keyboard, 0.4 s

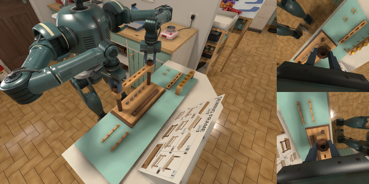R -117 479 468, 0 100 0, -82 0 57, 36. L 60 477 686, 0 100 0, 99 0 -13, 36. Base. Camera 712, -1 74 68, 100 2 0

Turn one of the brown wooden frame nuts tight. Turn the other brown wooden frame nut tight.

R> e45 x36 L> f1 e45 x9
